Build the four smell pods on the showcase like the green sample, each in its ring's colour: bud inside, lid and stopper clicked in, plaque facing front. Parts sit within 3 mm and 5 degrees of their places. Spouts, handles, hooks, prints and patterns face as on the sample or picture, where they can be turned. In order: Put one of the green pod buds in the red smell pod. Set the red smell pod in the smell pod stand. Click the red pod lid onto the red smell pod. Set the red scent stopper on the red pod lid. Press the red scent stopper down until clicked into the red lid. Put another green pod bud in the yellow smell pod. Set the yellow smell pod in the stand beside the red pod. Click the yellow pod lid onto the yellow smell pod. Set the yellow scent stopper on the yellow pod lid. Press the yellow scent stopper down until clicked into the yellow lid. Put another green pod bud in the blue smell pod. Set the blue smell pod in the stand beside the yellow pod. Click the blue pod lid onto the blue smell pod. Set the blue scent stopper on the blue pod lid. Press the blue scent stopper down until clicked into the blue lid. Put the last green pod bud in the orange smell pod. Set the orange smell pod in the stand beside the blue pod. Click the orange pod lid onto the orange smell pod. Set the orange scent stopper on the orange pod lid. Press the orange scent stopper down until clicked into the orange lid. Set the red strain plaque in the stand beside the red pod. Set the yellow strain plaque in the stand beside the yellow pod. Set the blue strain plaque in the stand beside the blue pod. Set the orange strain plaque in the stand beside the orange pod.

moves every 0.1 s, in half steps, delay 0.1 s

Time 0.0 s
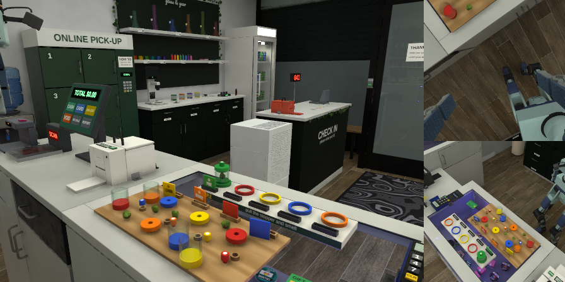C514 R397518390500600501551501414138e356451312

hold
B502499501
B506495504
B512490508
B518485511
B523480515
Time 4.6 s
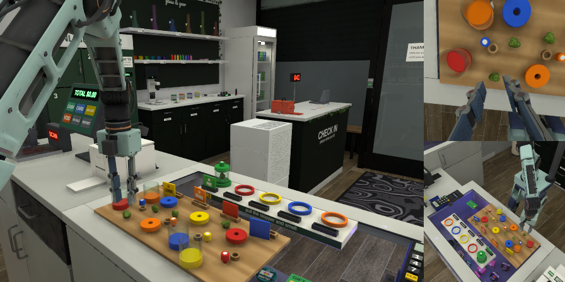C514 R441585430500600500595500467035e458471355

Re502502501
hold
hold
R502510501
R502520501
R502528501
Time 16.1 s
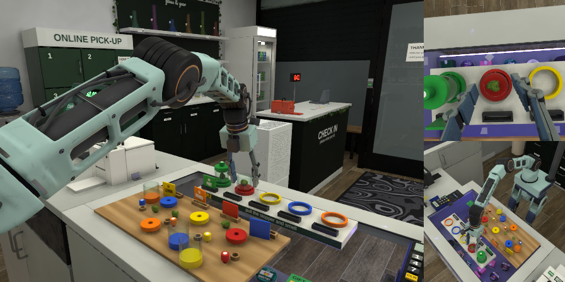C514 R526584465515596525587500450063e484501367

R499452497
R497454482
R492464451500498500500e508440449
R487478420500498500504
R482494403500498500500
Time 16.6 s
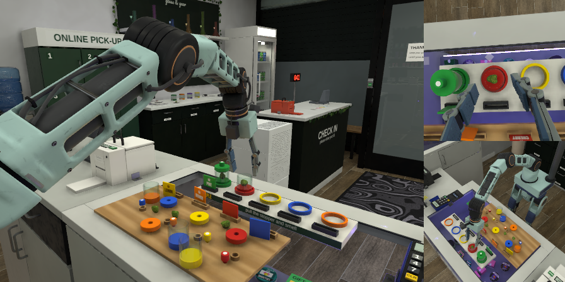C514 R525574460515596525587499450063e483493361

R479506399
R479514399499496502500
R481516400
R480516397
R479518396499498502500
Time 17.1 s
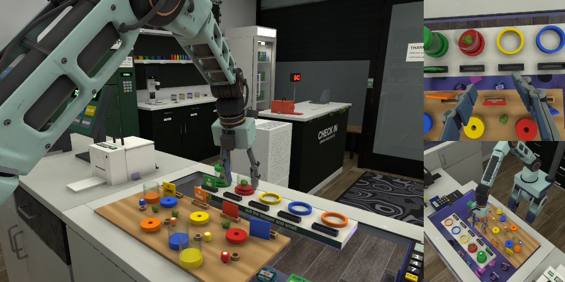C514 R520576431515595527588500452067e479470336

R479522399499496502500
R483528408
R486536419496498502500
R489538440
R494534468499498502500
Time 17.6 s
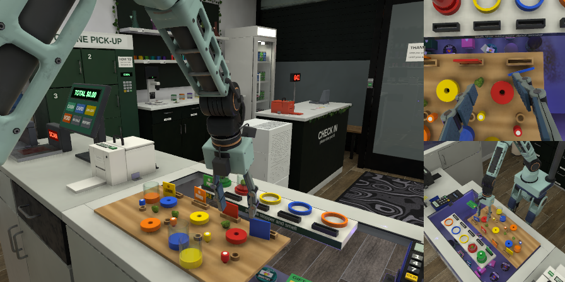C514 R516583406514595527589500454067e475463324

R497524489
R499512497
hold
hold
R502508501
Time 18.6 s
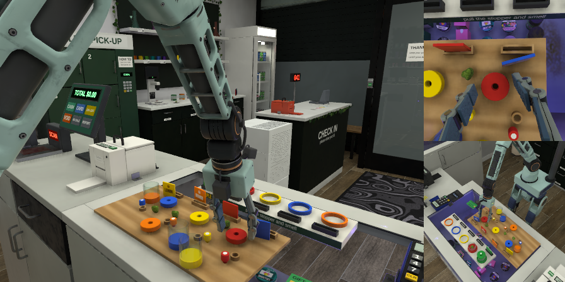C514 R516593404513596526589500455067e479466328

R500508500
hold
hold
R501500498500500500473
hold
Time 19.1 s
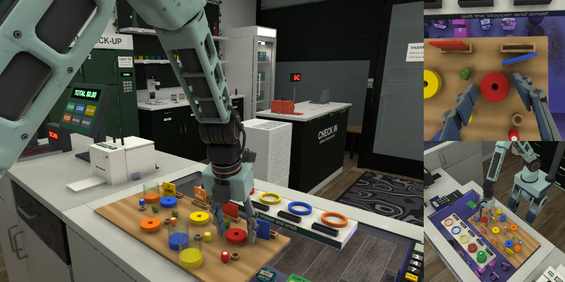C514 R516594404514596526589499455067e479467329

R500500500
hold
hold
hold
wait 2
R500486500
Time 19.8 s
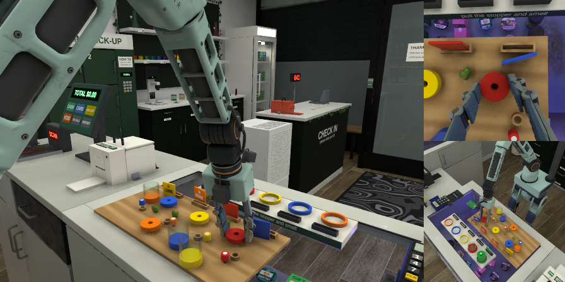C514 R516594404513596526589500455051e479467329

R502470501
R501446503e488484474
R500426507500502500500
R505408515
R506400529
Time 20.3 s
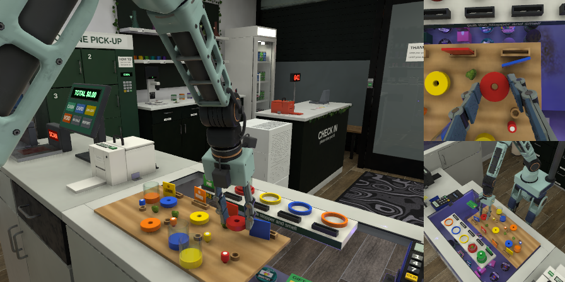C514 R516581405514596526589500454051e474462323

R508412552499502502500
R514432574
R518464595500502500500
R519494605
R519514607503502499500
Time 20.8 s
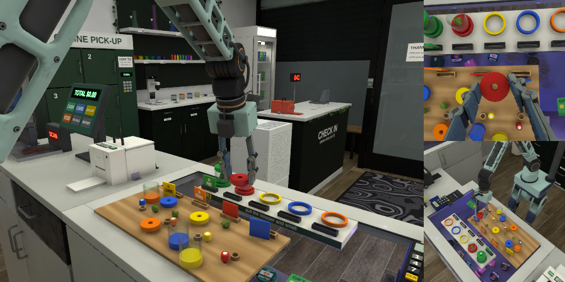C514 R519563423513596525588500453051e477467333

R520522610
R520524610504502498500
R518524606502502497500
R517524599501504498500
R517524592
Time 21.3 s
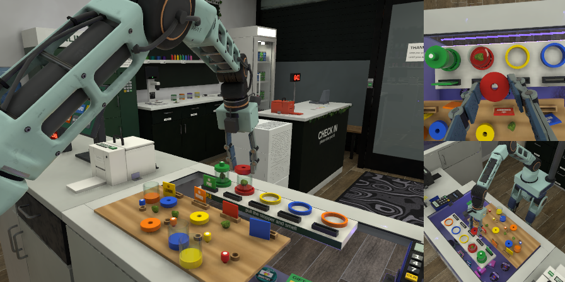C514 R524568452514596525587500451051e483487357

R513520568
R507514542
R505506519
hold
hold
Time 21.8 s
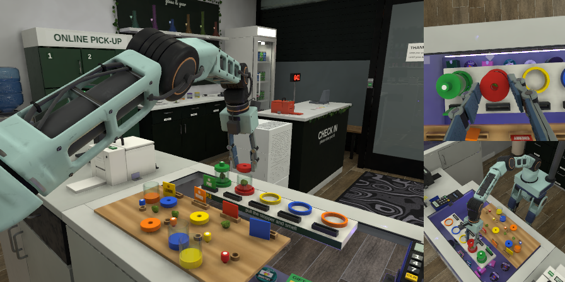C514 R526573465514596525587500450051e483499366

hold
R500512500
R500524500
R500528500
R500524500e509508496
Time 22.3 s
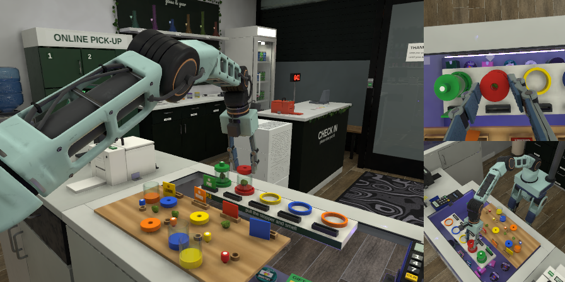C514 R526576465514596525587500450051e483500366

R500526500
R500530500
R499540497
R499548497
R500548500496500502500
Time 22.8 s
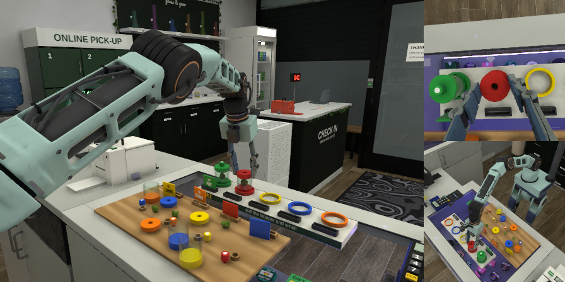C514 R526578465515595527587500450051e484500366

R500546500
R500532500
R500516500
R500504500
R500494500
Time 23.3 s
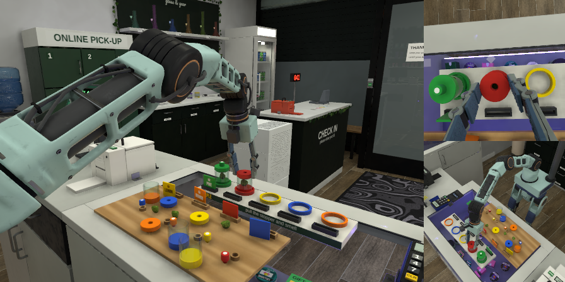C514 R526578465515595527587500450051e484500365

R500490500
hold
hold
hold
hold
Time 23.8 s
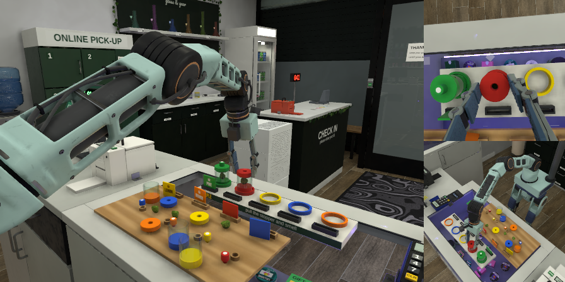C514 R526577465514596525587500450051e484500366

hold
hold
R500506500
R501510498500500500515
hold
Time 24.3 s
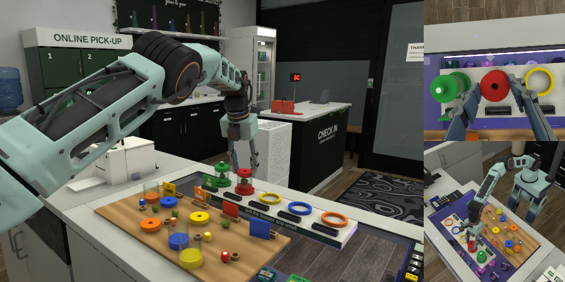C514 R526577465514596525587500450051e484500366

hold
hold
hold
R499490502
R498478496
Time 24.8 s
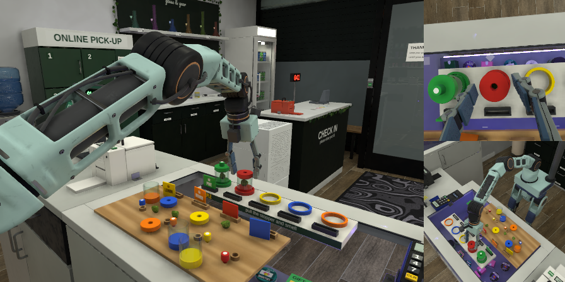C514 R526578465514596525587500450066e484500366

R495470478
R492472455
R484484430500496500500
R479498408500494500467
R476508397
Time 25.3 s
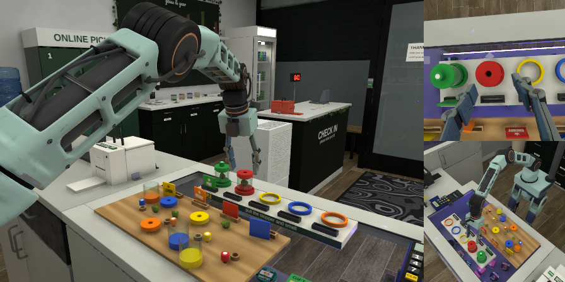C514 R524573454514596526588500452066e484484352

R475514398499496502500
R475518398499494502500e492446425
R476518397497494501500e490452428
R477518399497494501500e483458436
R476518401497494501500
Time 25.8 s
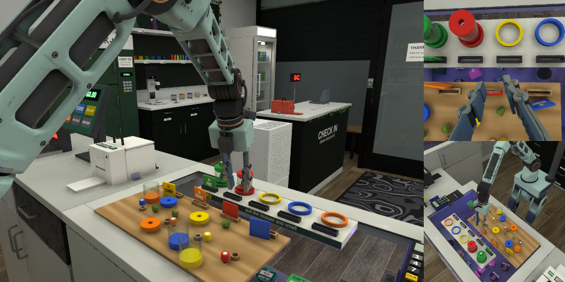C514 R518576426514595527590500456033e479468332

R476518401499494502500
R477518399499496502500
R477518399497496501500
R477518399497494501500
R479520410499494502500
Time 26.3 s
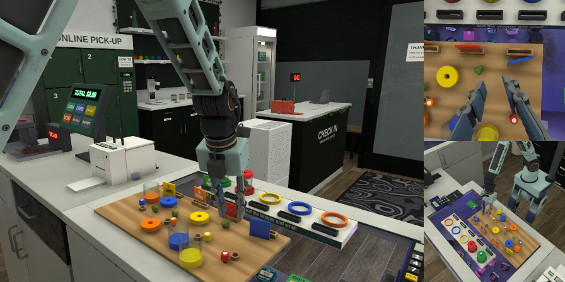C514 R511581399513595528592499460033e471459316

R483522420498496503500
R487522443
R493516470499498502500
R495510485
R499504495
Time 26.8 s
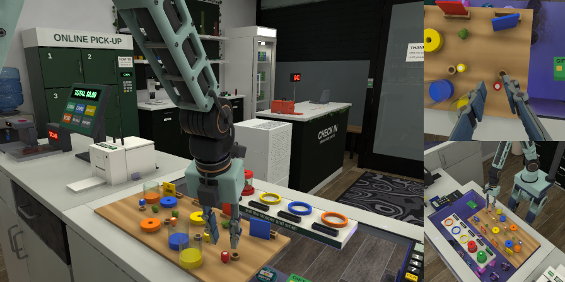C514 R508586384511595528593500463033e468457310

hold
hold
R505500503498500499500
R508500507
hold
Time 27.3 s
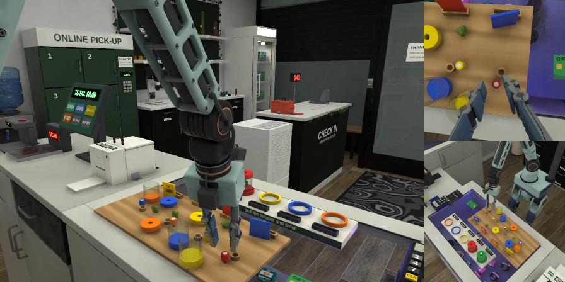C514 R508586383511596527593500463033e469457311

hold
hold
R500508500
R500516500
R500524500
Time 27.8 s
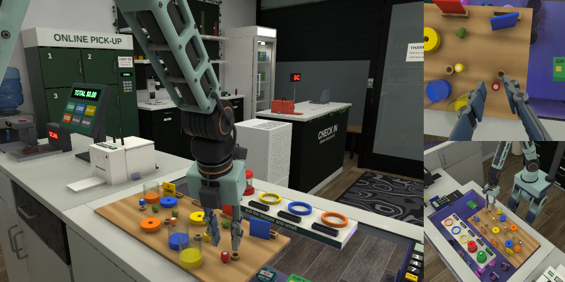C514 R509587384511596527593500463033e470458312

R500526500
R498522499
R500514500
hold
R500502500
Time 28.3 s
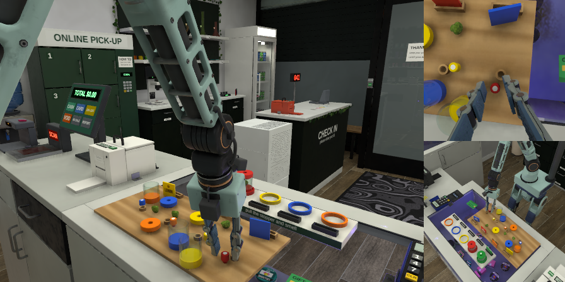C514 R509592384511596527593500463033e473459314

hold
R500500500502500501475
hold
R500500500500500500500
hold
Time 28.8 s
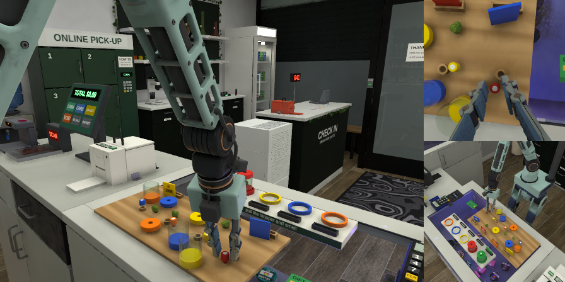C514 R509593384511596527593500463017e473460314

hold
hold
hold
hold
R500488500
R502476504
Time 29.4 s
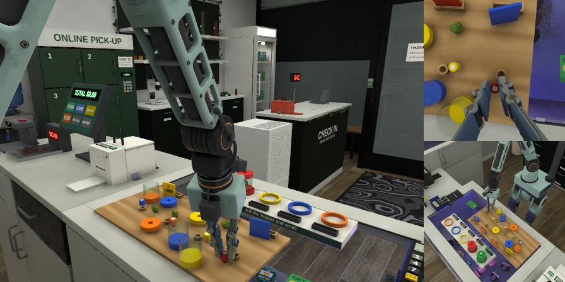C514 R509593384511596527593500463016e473459313

R505464522
R511458544500502500500
R516460570500504500500
R521464590500504500500
R522472595500504500500e527522544
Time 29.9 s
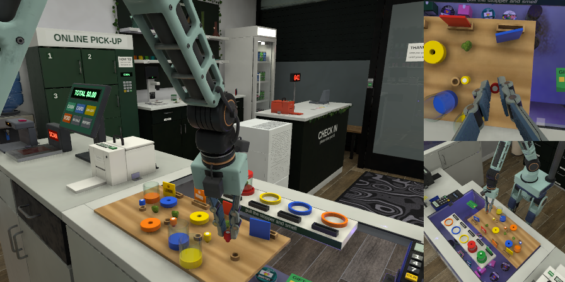C514 R512582395511596527592500461016e473460318

R523476598501506498500e529528548
R522480600
R522480600501504498500
R523478598501506498500
R523478598503506499500
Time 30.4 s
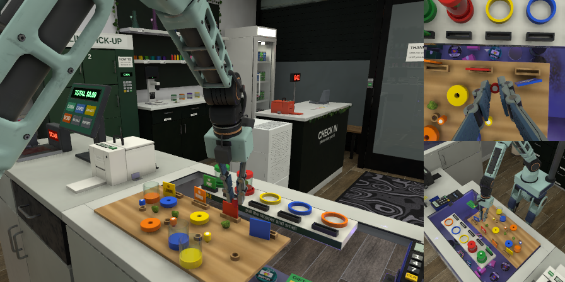C514 R517577420512596526591500458016e479467330

R522480600503504499500
R523480598501504498500
R523478598501504498500
R522478600503506499500
R523482593
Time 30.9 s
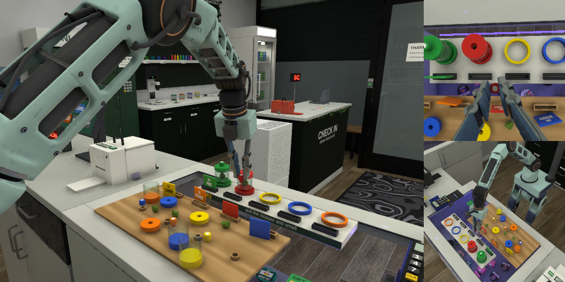C514 R523570449513596525589500453016e484485353

R520484582502504497500
R514490562502504497500
R508498540
R506498520
hold
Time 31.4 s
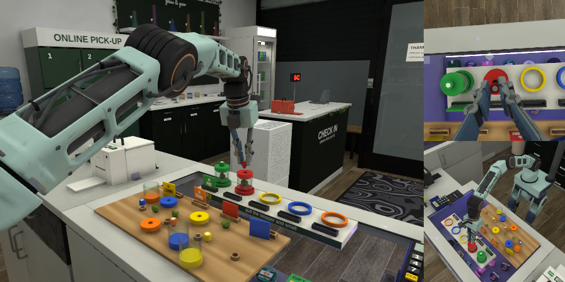C514 R526568465514596525587500451016e482498366

hold
hold
R500510500
R500520500
R500524500
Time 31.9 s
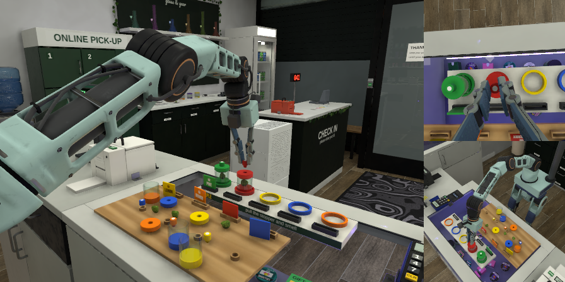C514 R526569466515596525587500451016e482499367

R500522500
R500520500
R500520500
R500524500
R499532497
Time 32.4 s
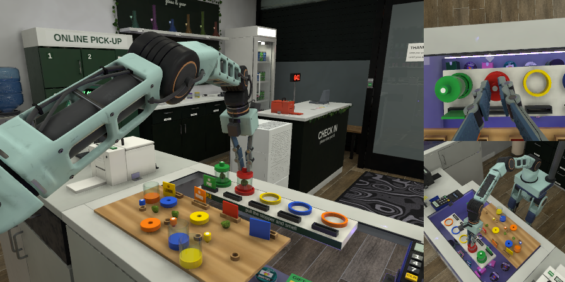C514 R527574466515595526587500451016e483500367

R500542500
R500548500
R500550500
R500546500
R500534500
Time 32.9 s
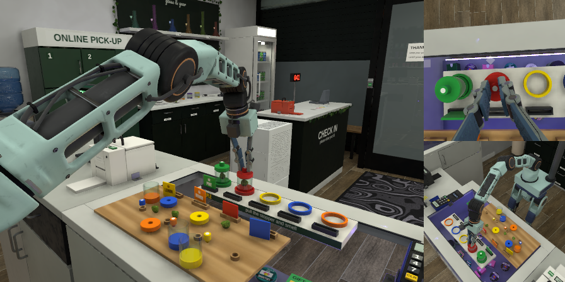C514 R527574466516595528587500451016e483499366

R500518500
R500506500
R500496500
R500494500
R500494500
